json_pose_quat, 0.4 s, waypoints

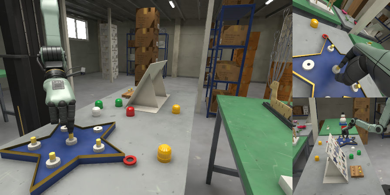R 450 -463 75, 2 -2 -100, 62 -78 3, 11, tips 19 33 149, 21 76 149, 8 52 89, -13 48 80. Base. Camera 778 -913 330, -14 95 -28, 99 15 3
{"arm": {"position": [0.450, -0.463, 0.075], "rotation": [0.013, 0.944, 0.329, 0.006], "gripper": 0.011, "thumb": [0.019, 0.033, 0.149], "index": [0.021, 0.076, 0.149], "middle": [0.008, 0.052, 0.089], "ring": [-0.013, 0.048, 0.080]}, "base": [0.000, 0.000, 0.000]}

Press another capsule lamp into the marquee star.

{"arm": {"position": [0.447, -0.460, 0.082], "rotation": [-0.001, 0.945, 0.328, 0.000], "gripper": 0.013, "index": [0.020, 0.083, 0.150], "middle": [0.007, 0.052, 0.089], "ring": [-0.013, 0.048, 0.079]}}
